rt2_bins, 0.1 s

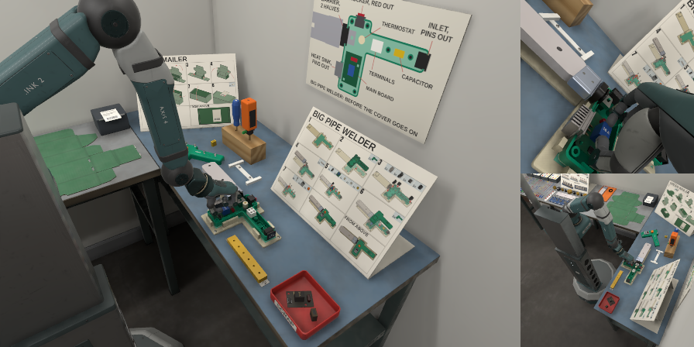R 30 -482 831, -6 -6 -100, -1 -100 6, 9, tips 19 30 106, 18 63 108, 7 45 62. Base. Camera -617 -164 1520, 66 -44 -61, -55 -83 1

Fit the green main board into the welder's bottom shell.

0 128 128 128 128 128 128 255 128 126 129 127 130 129 128 128 128 128 128 128
